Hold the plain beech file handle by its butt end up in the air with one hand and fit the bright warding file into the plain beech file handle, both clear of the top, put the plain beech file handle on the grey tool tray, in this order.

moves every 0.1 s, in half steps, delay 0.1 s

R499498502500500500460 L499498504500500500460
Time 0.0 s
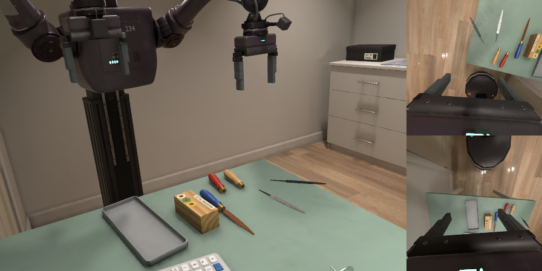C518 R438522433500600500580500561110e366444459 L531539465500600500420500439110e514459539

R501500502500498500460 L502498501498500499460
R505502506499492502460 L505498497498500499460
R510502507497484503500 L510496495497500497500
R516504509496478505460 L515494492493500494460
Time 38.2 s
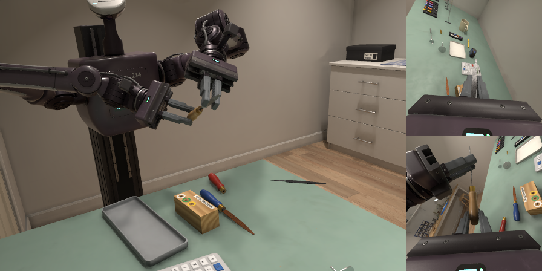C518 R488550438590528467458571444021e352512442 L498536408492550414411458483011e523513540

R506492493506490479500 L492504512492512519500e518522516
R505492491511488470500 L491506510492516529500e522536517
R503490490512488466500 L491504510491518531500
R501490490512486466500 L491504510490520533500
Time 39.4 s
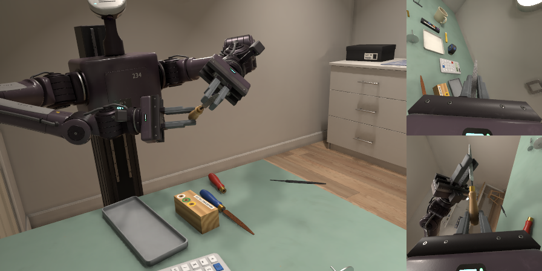C518 R489549439599496490499587451021e347530440 L497535409464531412427432506011e530528546

hold
hold
R498498501 L497496503
hold
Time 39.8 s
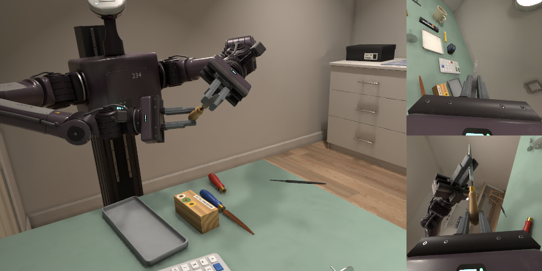C518 R489549439599496490499587451021e347530440 L497536409460528413430429509011e531528545

hold
R505498504498504506500 L507500504503496497500
R512496508497510512500 L516500509505494491500
R524496511494512515500 L529498515507490483500
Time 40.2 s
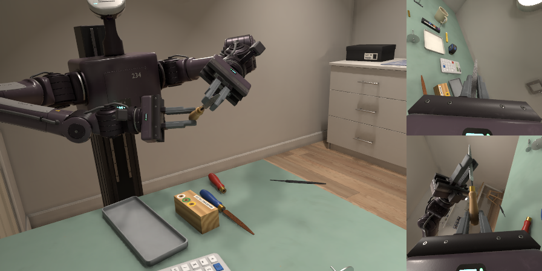C518 R490549439599499488495587451021e348529440 L498536409462530412429430507011e531528545

R535498515492512519500 L539502518508488479500
R543498517491512522500 L546502520511488478500
R549498517489512524500 L550502523511488478500e497466512
R549496517489512522500 L551502523509488478500e497468512
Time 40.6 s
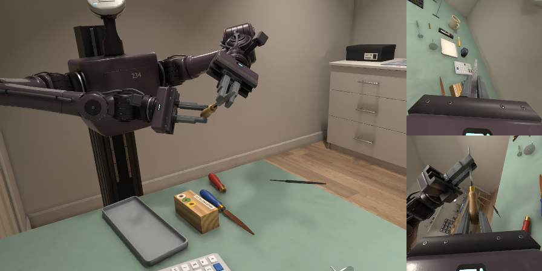C518 R498549442597513478477582447021e356523438 L507536413475541412419442496011e531523548

R549494517490512520500 L551502525508488479500e497476510
R545494515491512516500 L546502522509490484500e497482510
R540494512494510513500 L538504520508494486500
R529496508495506509500 L527504516505496489500
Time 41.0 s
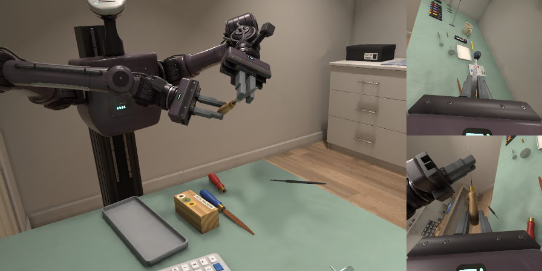C518 R508549446592525469461574444021e373513439 L518536417488548413412454487011e530517551

R520496504496504505500e535486508 L517504511504496495500
Re519490506 L506502508
R503494497 L498502506
R499496496
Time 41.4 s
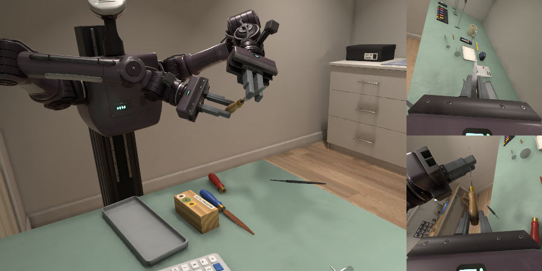C518 R512549447590528467457571444021e380509441 L522536418492550414411458484011e530515553

hold
hold
R499494496 L493504508500502500500
R500492494 L490504512499504502500
R500490494504496487500 L488504511497510512500
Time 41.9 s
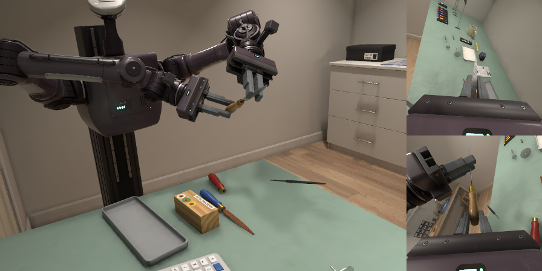C518 R512549448590529468457571444021e380509441 L522536419492549413411458484011e531515553

R500490492510488472500 L489504509493516525500
R501492488512486466500 L490506507491520531500
R501492488512486466500 L488506507490520533500
R499490489512486466500 L489504509489520532500
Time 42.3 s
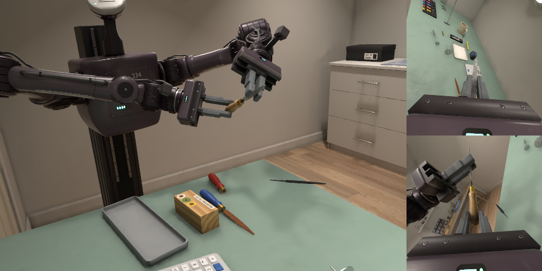C518 R513549448597514479476581446021e376516438 L521536419475540412418443497011e533521555

R499490489513486464500 L489504509489520532500
R499490489513486464500e505550489 L491504510489520532500
R498492487511490470500e510544493 L491504510492518529500
R498492487501502490500e503510497 L493506508500506506500
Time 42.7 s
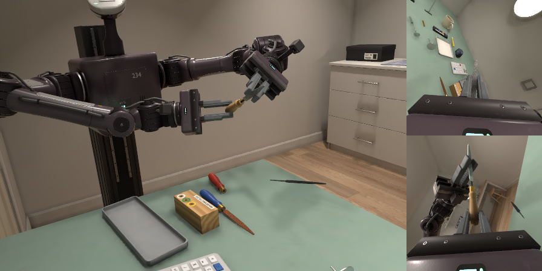C518 R513549448599493492502589454021e374526435 L521535419456524413434426513011e535530556

R498492487492514514500e497474503 L491506508509492482500
R496488491488518526500e497452510 L491504510513486470500
R496490491487520530500 L493506510515484469500e493456502
R500494487487520530500 L496510507517484470500
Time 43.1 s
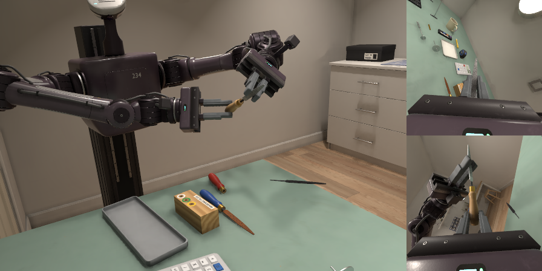C518 R512549448599504485488585449021e374523436 L521536420466533412425434505011e535528556

R500494487485520529500 L498508508515484469500
R500496487485520529500 L496510507515484469500
R501492490487520530500 L495508509517484470500
R499492489487522530500 L495508509517484470500
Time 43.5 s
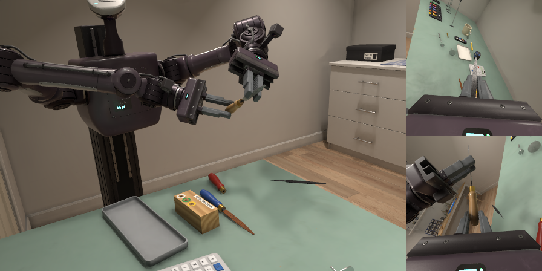C518 R512550448593525471463574444021e377513439 L521536420487547413412454488011e532519556

R499492489486518525500 L495508509514486475500
R501492490497506503500 L493508508504498495500
R501492490506494479500 L490508505495512517500
R501494488511486470500 L490508505492518529500
